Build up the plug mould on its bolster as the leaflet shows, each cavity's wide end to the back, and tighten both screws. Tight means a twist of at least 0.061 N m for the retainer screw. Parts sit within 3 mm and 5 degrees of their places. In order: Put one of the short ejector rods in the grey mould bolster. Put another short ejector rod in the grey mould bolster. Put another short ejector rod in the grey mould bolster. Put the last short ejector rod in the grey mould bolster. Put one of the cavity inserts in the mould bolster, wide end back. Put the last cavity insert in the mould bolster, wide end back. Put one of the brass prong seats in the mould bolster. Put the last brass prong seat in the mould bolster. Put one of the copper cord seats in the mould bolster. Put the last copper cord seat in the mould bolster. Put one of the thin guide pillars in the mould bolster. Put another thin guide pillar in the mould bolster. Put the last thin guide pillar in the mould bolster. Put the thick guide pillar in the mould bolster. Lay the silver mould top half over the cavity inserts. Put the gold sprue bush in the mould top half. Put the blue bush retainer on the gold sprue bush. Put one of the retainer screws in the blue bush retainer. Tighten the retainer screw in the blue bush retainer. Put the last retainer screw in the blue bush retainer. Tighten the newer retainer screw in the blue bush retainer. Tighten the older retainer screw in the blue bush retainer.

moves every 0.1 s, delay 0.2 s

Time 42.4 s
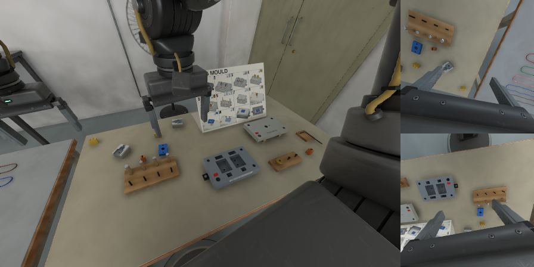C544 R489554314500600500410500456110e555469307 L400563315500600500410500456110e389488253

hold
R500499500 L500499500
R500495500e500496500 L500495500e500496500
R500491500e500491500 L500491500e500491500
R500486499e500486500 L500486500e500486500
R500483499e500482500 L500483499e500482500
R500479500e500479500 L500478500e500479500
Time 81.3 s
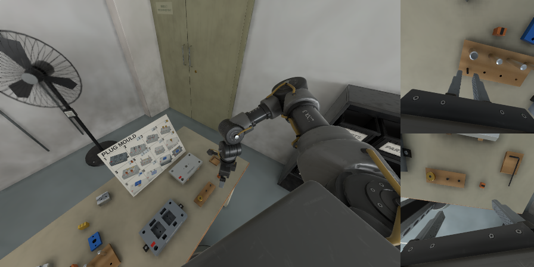C544 R530658337500600500530500595110e578556354 L385678228500600499564500577025e346571197

hold
L500507501
L500513501
L500515500
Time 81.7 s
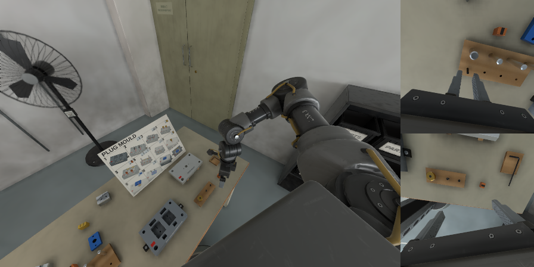C544 R530658337500600500530500595110e578556355 L385678228500600500564500577025e346571197

L500512500501500500476
L500507500
hold
hold
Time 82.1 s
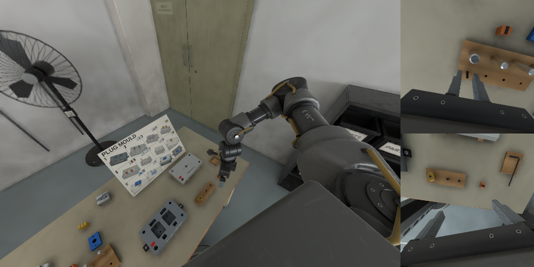C544 R530658337500600500530500595110e578556355 L385684229500600500564500577019e346574198

hold
hold
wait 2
L501492499
L501483500
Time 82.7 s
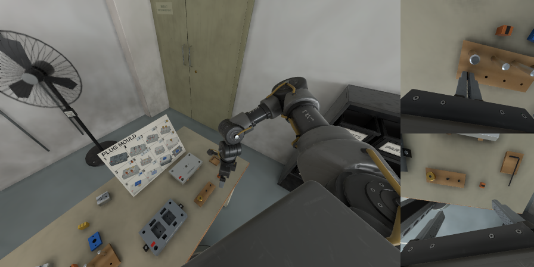C544 R530658337500600500530500595110e578556355 L385684229500600500564500577005e346574198

L505475504
L511473509
L524480520
L538489532e503511571
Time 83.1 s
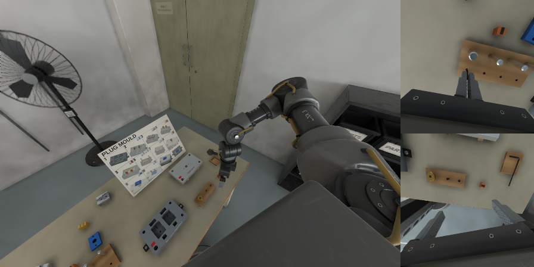C544 R530658337500600500530500595110e578556355 L386677230500600501564499577005e346570198

L549494541
L554495546
L557495546
L557495545
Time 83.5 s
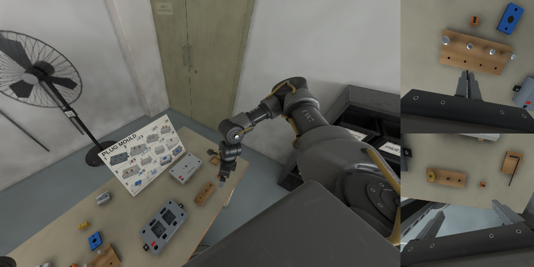C544 R530658337500600500530500595110e579555355 L403672243500600501564499577005e351576232

L558494545e557501591
L557495545
L557495547e564487569
L556495545e563484557
